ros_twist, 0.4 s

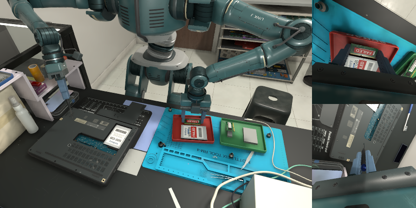R 416 -197 170, 32 26 -91, 73 55 41, 10. L 251 256 26, 1 -1 -100, -25 97 -1, 66. Base. Camera 824 327 625, -69 -28 -67, -35 94 -3

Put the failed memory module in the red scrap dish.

right_twist: {linear: {x: -0.001, y: -0.001, z: 0.001}, angular: {x: 0.00, y: 0.00, z: 0.00}}
right_gripper: {position: 0.000}
left_twist: {linear: {x: 0.001, y: 0.000, z: -0.022}, angular: {x: 0.01, y: 0.00, z: 0.00}}
left_gripper: {position: 0.057}
cmd_vel: {linear: {x: 0.000, y: 0.000}, angular: {z: 0.000}}
